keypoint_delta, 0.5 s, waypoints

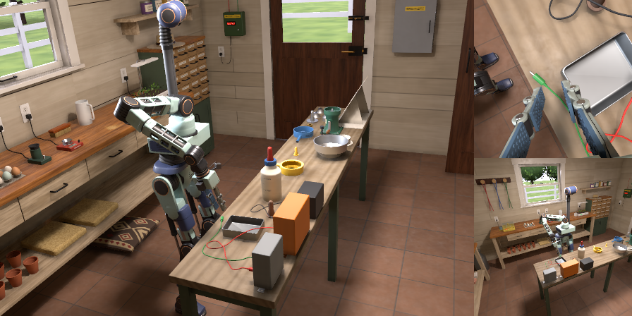R -149 978 1721, 29 95 14, 79 -15 -59, 32. Base. Camera 1078, -3 40 92, 100 7 0

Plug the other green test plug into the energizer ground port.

R515565482454469571473484607
